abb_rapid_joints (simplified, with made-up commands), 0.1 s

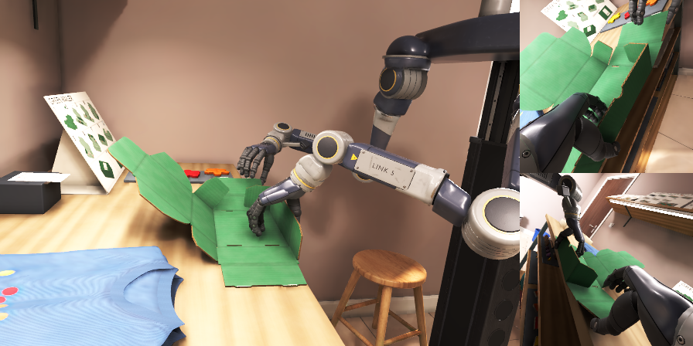R joints 87 26 -56 86 90 -80 -74, 462 -314 65, 38 40 -84, 59 60 55, 66, tips 17 5 124, 21 86 125, 4 87 125, -12 87 122, -28 89 109. L joints 18 42 -68 86 34 -66 14, 497 -40 17, -4 -3 -100, -76 65 1, 59, tips 16 -11 124, 21 -84 125, 4 -87 124, -12 -78 122, -28 -80 109. Torso joints 554. Base. Camera 797 677 331, -32 -92 -23, -95 31 7
T_ROB_R: MoveAbsJ [86.9,26.5,-55.7,86.1,89.6,-80.4,-74.5], v10, fine, tool0;
T_ROB_R: g_MoveTo 66.5;
T_ROB_R: Set_thumb [16.7,5.1,124.2];
T_ROB_R: Set_index [21.3,86.3,125.4];
T_ROB_R: Set_middle [4.4,86.9,125.2];
T_ROB_R: Set_ring [-12.2,87.0,121.7];
T_ROB_R: Set_little [-27.8,88.9,109.3];
T_ROB_L: MoveAbsJ [18.3,42.4,-67.7,86.3,34.2,-66.0,13.6], v10, fine, tool0;
T_ROB_L: g_MoveTo 59.2;
T_ROB_L: Set_thumb [15.7,-11.2,124.3];
T_ROB_L: Set_index [21.1,-83.6,125.1];
T_ROB_L: Set_middle [3.5,-87.3,123.8];
T_ROB_L: Set_ring [-12.4,-78.3,121.7];
T_ROB_L: Set_little [-27.7,-80.1,109.3];
Set_torso [554.4];
Set_base [0.0,0.0,0.0];

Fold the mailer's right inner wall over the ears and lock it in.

T_ROB_R: MoveAbsJ [81.0,32.1,-54.8,85.2,95.1,-84.2,-73.3], v300, fine, tool0;
T_ROB_R: g_MoveTo 64.3;
T_ROB_R: Set_thumb [15.2,7.5,124.3];
T_ROB_R: Set_index [21.2,86.5,125.4];
T_ROB_R: Set_middle [4.4,87.1,125.2];
T_ROB_R: Set_ring [-12.2,87.2,121.7];
T_ROB_R: Set_little [-27.0,88.0,109.4];
T_ROB_L: MoveAbsJ [17.9,42.4,-67.9,84.8,35.5,-66.6,12.9], v80, fine, tool0;
T_ROB_L: g_MoveTo 56.1;
T_ROB_L: Set_thumb [15.2,-12.2,124.4];
T_ROB_L: Set_index [21.4,-81.5,125.3];
T_ROB_L: Set_middle [4.1,-83.8,124.9];
T_ROB_L: Set_ring [-12.4,-78.1,121.7];
T_ROB_L: Set_little [-27.7,-80.0,109.3];
